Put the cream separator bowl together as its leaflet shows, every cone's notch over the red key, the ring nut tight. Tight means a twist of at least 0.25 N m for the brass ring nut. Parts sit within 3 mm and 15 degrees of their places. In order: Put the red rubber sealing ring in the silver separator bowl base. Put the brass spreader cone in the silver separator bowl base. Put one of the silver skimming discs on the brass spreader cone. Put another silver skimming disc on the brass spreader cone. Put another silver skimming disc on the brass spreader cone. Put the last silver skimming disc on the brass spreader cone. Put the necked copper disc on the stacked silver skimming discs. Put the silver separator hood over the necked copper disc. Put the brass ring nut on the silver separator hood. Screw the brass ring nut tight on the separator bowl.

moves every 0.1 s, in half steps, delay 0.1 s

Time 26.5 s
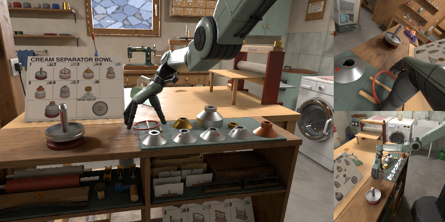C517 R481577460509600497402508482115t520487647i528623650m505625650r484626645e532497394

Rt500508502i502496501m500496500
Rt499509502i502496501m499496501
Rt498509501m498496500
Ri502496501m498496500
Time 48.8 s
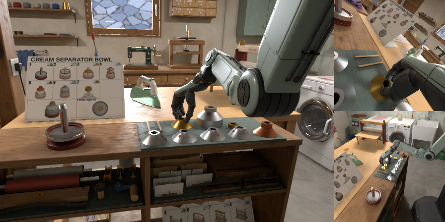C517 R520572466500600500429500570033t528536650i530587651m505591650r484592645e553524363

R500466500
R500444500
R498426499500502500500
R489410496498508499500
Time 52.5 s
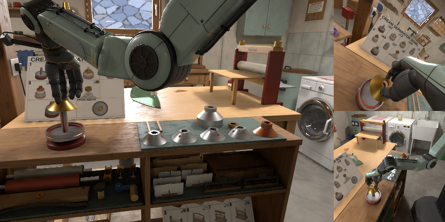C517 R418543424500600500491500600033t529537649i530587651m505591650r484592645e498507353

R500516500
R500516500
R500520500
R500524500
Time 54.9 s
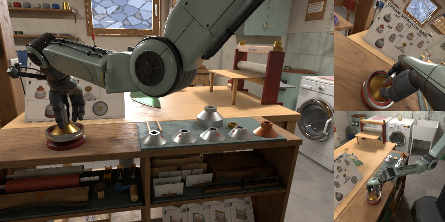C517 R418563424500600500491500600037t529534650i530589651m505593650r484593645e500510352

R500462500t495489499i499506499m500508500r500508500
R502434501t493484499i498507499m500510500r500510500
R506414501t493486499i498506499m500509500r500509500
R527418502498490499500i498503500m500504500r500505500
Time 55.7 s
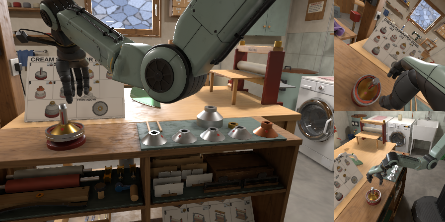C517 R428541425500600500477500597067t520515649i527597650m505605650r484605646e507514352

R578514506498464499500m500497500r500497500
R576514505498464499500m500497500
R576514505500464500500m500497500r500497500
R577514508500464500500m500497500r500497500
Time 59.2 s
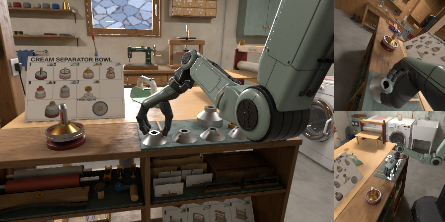C517 R492573430500600500403500525048t522523649i527590650m505591650r484592646e548529347

Rt501511499i501492499
Rt502514498i500492499
Rt502514498i500493498
Rt503514497i500493498
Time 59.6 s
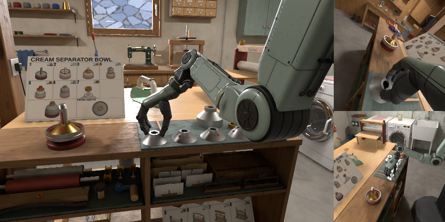C517 R492572430500600500403500525036t526533649i529585650m505591650r484592646e548529347

Rt503514497
hold
Ri499492499
hold
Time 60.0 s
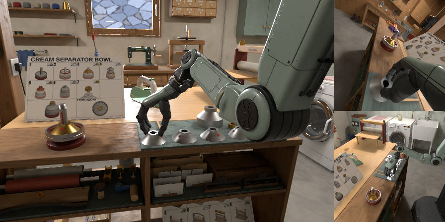C517 R492572430500600500403500525034t528535649i530586650m505591650r484592646e548529347

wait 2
R500502500
hold
R500500500
R500498500
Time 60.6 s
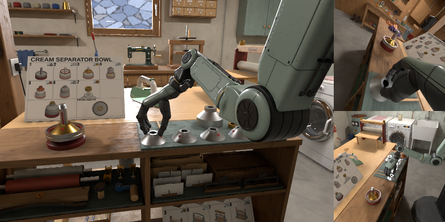C517 R492572430500600500403500525033t528537649i530587650m505591650r484592646e548529347

R500494500
R500482500
R500468500
R500450500500502500500
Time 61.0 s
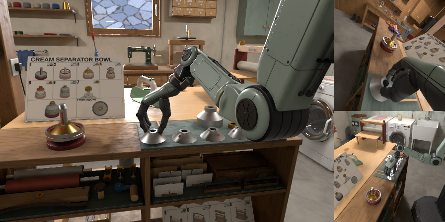C517 R492569430500600500403500525033t528537649i530587650m505591650r484592646e548529347

R498434499500506500500
R491422499500516500500
R482416499498528499500
R467422497498534499500
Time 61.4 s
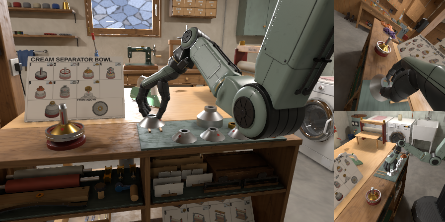C517 R491554430500600500406500534033t528537649i530587650m505591650r484592646e547529348

R451436497500536500500
R436454495500536500500
R425468493500536500500
R418480493500536500500
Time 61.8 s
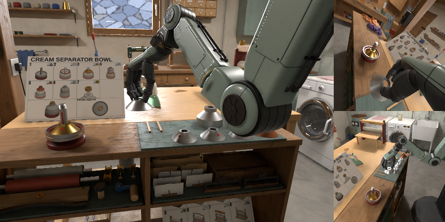C517 R477541429500600500421500562033t528537649i530587650m505591650r484592646e540527350

R416486492500536500500
R416488492500536500500
R416488492502536501500
R416490492502536501500
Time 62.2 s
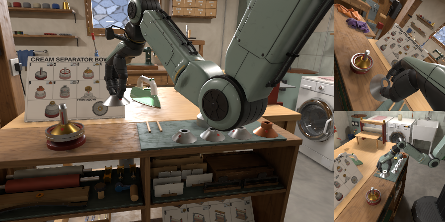C517 R458538427500600499442501581033t529537649i530587650m505591650r484592646e529524351

R416492492502536501500
R416494492502536501500
R416496492500536500500
R416498492500536500500
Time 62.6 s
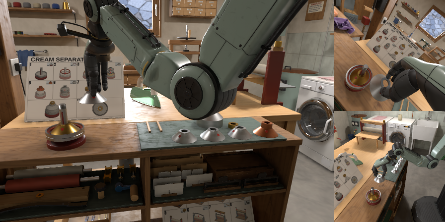C517 R439536426500600499467501594033t529537649i530587650m505591650r484592646e514518352

R416498492502534501500
R419504492502530501500
R427512494502524501500
R451524497502512501500
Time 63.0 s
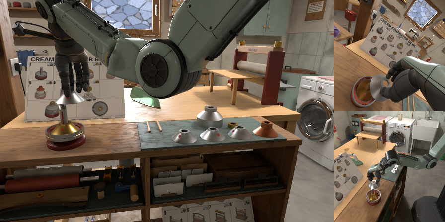C517 R421538425500600500490500599033t529537649i530587650m505591650r484592646e499508354

R479532497
R496526500
R502510501499500502500
R502502501
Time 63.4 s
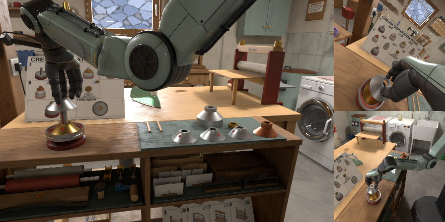C517 R418543424500600500491500600033t529537649i530587650m505591650r484592646e498507353

R500502500
hold
hold
hold
R503506499
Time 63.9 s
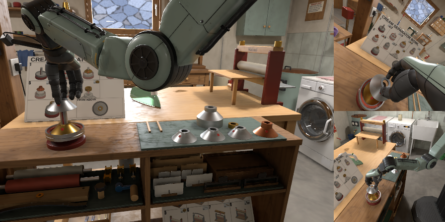C517 R418543424499600500491500600033t529537649i530587650m505591650r484592646e498508353

R501514498
R500518500
R500518500
R500520500
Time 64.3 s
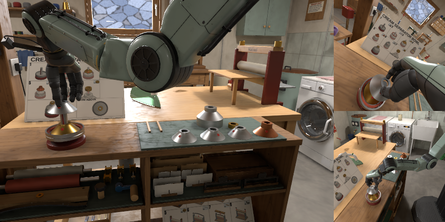C517 R418545424499600500491500600033t529537649i530587650m505591650r484592646e499508353

R500522500
R500528500
R500532500
R500534500
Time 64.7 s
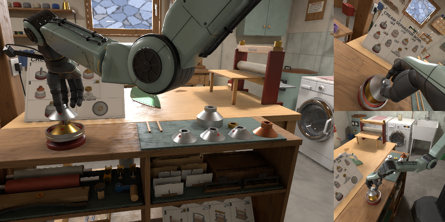C517 R418552424500600500491500600033t529537649i530587650m505591650r484592646e500509352

R500534500
R500534500
R500534500
R500524500
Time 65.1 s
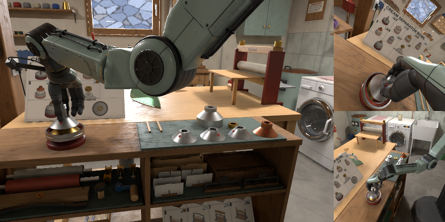C517 R418559424500600500491500600033t529537649i530587650m505591650r484592646e500510352

R500512500
hold
hold
Rt502508498i499493499
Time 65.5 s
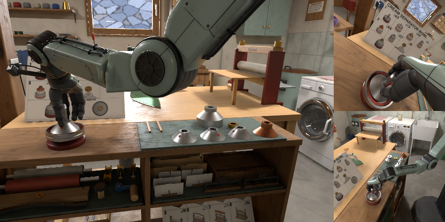C517 R418562424499600500491500600033t528537649i530587650m505591650r484592646e500510352

R500500500t501503500i500498500
Rt500499500i500501500
Rm500501500r500501500
Rt500499500i500501500m500502500r500502500
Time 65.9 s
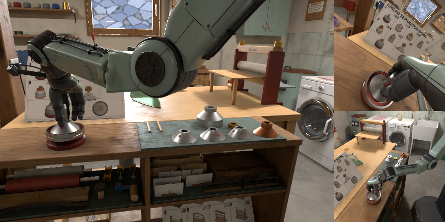C517 R418562424499600500491500600035t529536649i530589650m505591650r484592646e500510352

R500496500t500499500m500502500
R500480500t500497500i500503500m500504500r500504500
R500460500t497491500i500506500m500506500r500506500
R502434501t494484500i499508500m500509500r500509500
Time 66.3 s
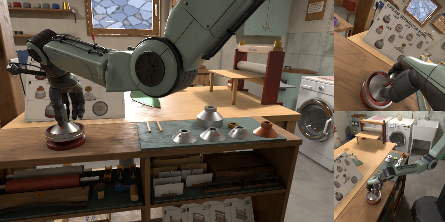C517 R418560424500600500491500600038t529534649i530590650m505594650r484594646e500510352

R509416501t493484500i498508500m500509500r500508500
R537420504501498498500i498504499m500505500
R568442508501494498500t497495499i499500499m500501500r500501500
R592474510498490499500i500498500m500498500r500498500
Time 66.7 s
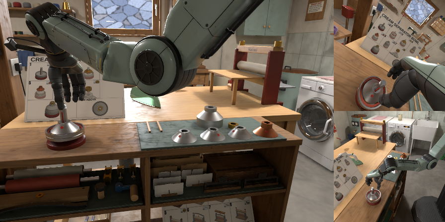C517 R422544424499600501490499600065t522517649i528599650m505604650r484604646e501510352

R602500512498488499500i500498500m500497500
R607514512498488499500t499500500m500497500r500497500
R608516510498488499500m500497500r500497500
R606514509499488497500m500497500r500497500
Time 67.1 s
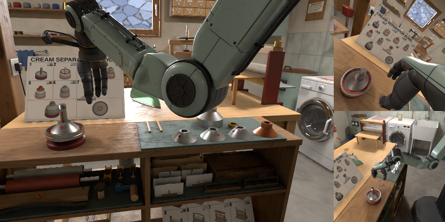C517 R446542427499600500481500598064t520515649i528597650m505601650r484601646e521522349

R605514511501488498500m500497500r500497500
R605514511500490500500
R607514512498490499500
R605514511499488497500m500499500
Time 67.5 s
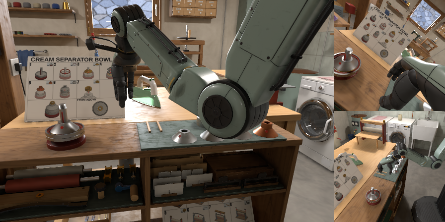C517 R467545429499600500473499596062t520516649i528597650m505598650r484598646e533527345

R605514511501488498500
R605514511500488500500
R605514511498488499500
R605516511499490497500
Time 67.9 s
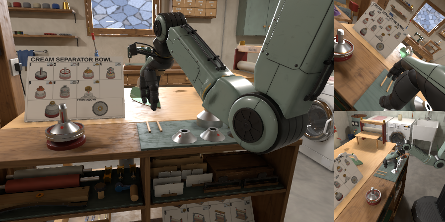C517 R493548431499600500463499593062t520515649i528597650m505597650r484598646e548531338

R601520511501490498500
R590538509501490498500
R577556508501492498500
R548560505500496500500
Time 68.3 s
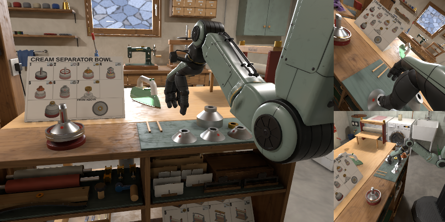C517 R515555433500600500455499589062t520516649i528597650m505597650r484598646e554533331

R521554501
R504534500
R500514500501500498500
hold
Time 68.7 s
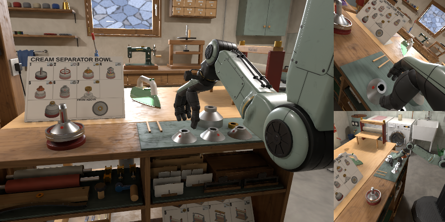C517 R519565434500600500454500589062t520516649i528597650m505597650r484598646e555533328

hold
hold
R500500500
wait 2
R500510500t500503500i500497500m500496500r500496500
R500522500498498499500t500505500i500495500m500495500r500495500
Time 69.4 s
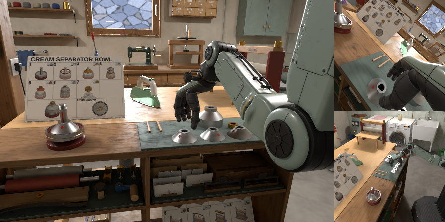C517 R519565433500600501454499589062t520516649i528597650m505597650r484598646e555533328

R499530502i500495500m500495500r500495500
R499530502t500501500i500499500m500499500r500497500
R498524499t500506500i500497500m500498500
R500514500t500502500i500499500m500499500
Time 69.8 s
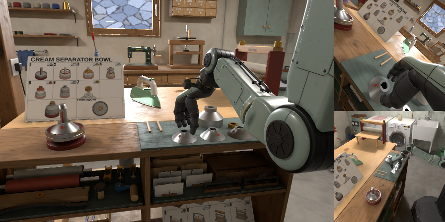C517 R519571434500600500453501588053t520520649i527592650m505592650r484592646e555533328

R500506500t500504500i500497500m500498500
Rt500499500i499500500m499500500
Ri500501500m500501500
Ri500501500m500501500
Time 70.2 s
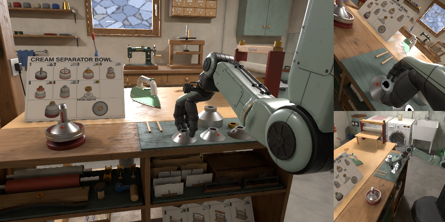C517 R519573434500600500453500588049t520522649i527591650m505591650r484592646e555533327

Rt508506500i500496500
Rt506507501i502497501
Rt504510500i502492499
Rt501511500i501492499
Rt501514498i500492499
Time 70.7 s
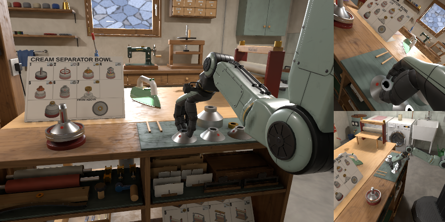C517 R519573434500600500453500588041t526529649i529587650m505591650r484592646e555533327

Rt502514498i500493499
Rt503514498i500492498
Rt503514497
Rt503514497
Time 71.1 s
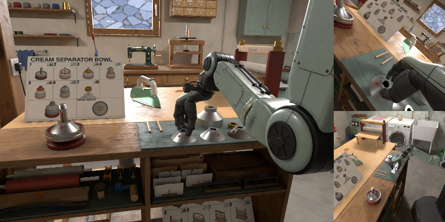C517 R519572434500600500453500588035t526534650i530585650m505591650r484592646e555533327

Rt503514497
hold
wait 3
R500502500
R500500500
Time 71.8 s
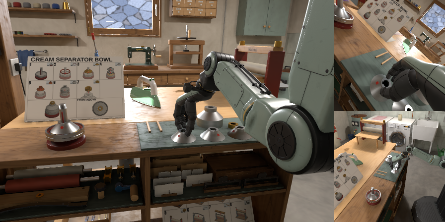C517 R519572434500600500453500588034t528536650i530587650m505591650r484592646e555533327

R499498502
R499494502
R500484500
R500470500
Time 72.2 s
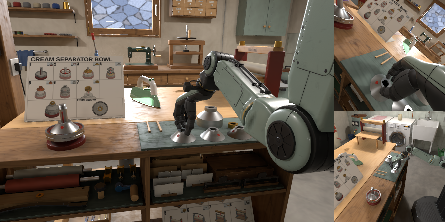C517 R519571434500600500453501588033t529537650i530587650m505591650r484592646e555533328

R500452500
R498434499500498500500
R491418499500492500500
R479408499498484499500
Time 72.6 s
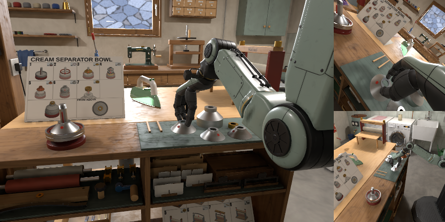C517 R519559433500600500452500588033t529537650i530587650m505591650r484592646e554533332

R454416499497480501500
R429432498499476502500
R411456494500474500500
R400476492498476499500
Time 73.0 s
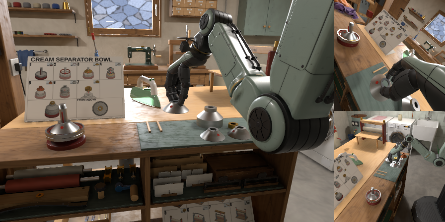C517 R510544433500600500441500581033t529537650i530587650m505591650r484592646e551531341

R396486494499476502500
R396490494499476502500
R397492493499476502500
R397492493499476502500
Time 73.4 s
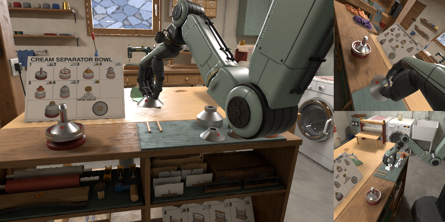C517 R484539432501600500425501566033t529537650i530587650m505591650r484592646e541527351

R396490492501474503500
R395490493501474503500
R396492494501476503500
R397492493501476503500
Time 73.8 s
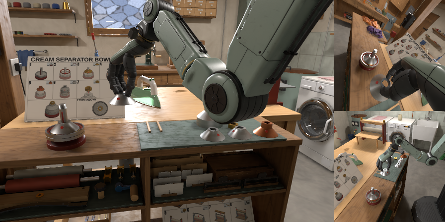C517 R464538430501600499415501553033t529537650i530587650m505591650r484592646e533523357

R397494493501476503500
R396494494502476501500
R396496494502476501500
R397500493501478503500
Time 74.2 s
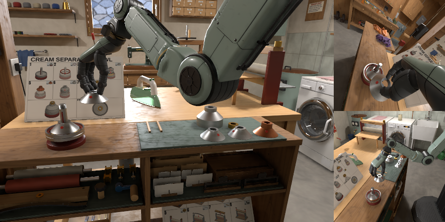C517 R438536429502600500406501534033t529537650i530587650m505591650r484592646e517513365

R408506494501484503500
R423514496501490503500
R451526497501494503500
R478534498
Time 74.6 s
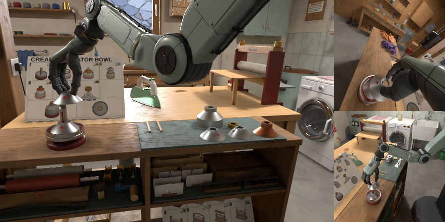C517 R421537428502600500403502523033t529537650i530587650m505591650r484592646e508507368

R495524501
R502512501
hold
hold
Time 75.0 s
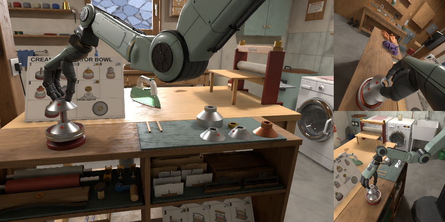C517 R418543428501600500403501522033t529537650i530587650m505591650r484592646e508507368

hold
hold
hold
R500506500500494500500
R498512499500488500500
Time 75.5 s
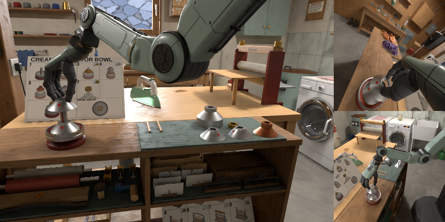C517 R418543428500600500403500522033t529537650i530587650m505591650r484592646e508507368

R500516500
R500518500
R501520498
R500524500500498500500
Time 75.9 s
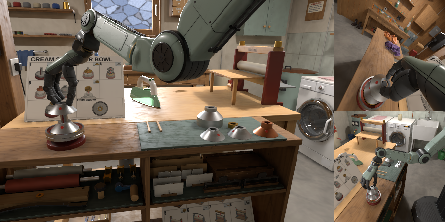C517 R418546428501600500401501517033t529537650i530587650m505591650r484592646e508506368

R500528500
R500528500
R500530500
R500530500
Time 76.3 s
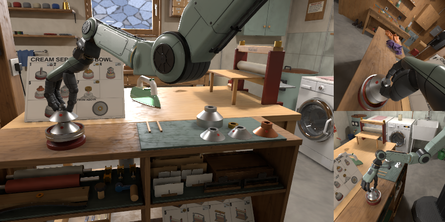C517 R418552428501600500401501516033t529537650i530587650m505591650r484592646e508507368

R500532500
R500530500
R500522500
R500510500
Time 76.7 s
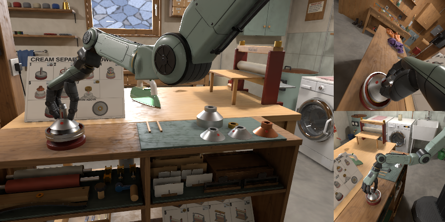C517 R418559428501600500401501516033t529537650i530587650m505591650r484592646e509508367

R500504500
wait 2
Rt501506499i500495499
R500500500t500501500i500499500
Rt500499500i500501500m500501500r500501500
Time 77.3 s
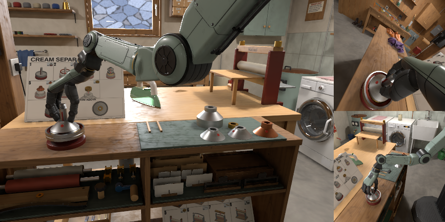C517 R418560428501600500401501516034t530536650i530587650m505591650r484592646e509508367

R500500500
Rt500499500i500501500m500502500r500502500
R500496500i500501500m500502500r500502500
R500480500t499495500i500505500m500505500r500505500
R502460501t495489499i499508500m500508500r500508500
R504434500t493483499i498510500m500510500r500510500
